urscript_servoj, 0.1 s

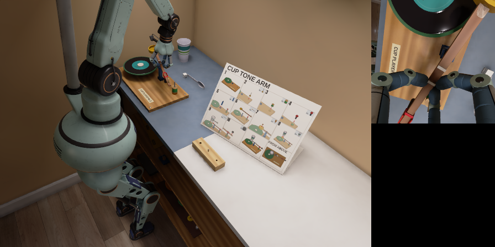R joints -22 15 121 9 40 30, 334 185 947, -10 12 -99, 96 -24 -13, 10, tips 0 -17 132, 9 7 130, -7 7 130. Torso joints 272. Base. Camera -255 -906 1716, 41 60 -69, 84 -54 3
servoj([-0.3917, 0.2598, 2.1045, 0.1581, 0.7023, 0.5220])
rq_move(237)
set_thumb([0.000, -0.017, 0.132])
set_index([0.009, 0.007, 0.130])
set_middle([-0.007, 0.007, 0.130])
set_torso([0.272])
set_base([0.000, 0.000, 0.0000])

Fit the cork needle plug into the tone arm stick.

servoj([-0.4039, 0.2724, 2.0683, 0.1161, 0.7688, 0.5588])
rq_move(255)
set_thumb([0.000, -0.013, 0.129])
set_index([0.007, 0.004, 0.129])
set_middle([-0.005, 0.004, 0.128])
set_base([0.000, 0.000, 0.0003])
